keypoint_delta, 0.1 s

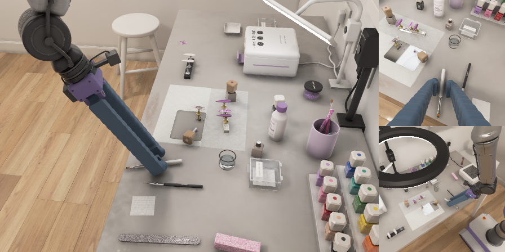R -91 691 665, 44 89 7, 17 0 -99, 23. Camera 720, 0 66 75, 100 0 0

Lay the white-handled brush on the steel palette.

R499499500503501490499501510
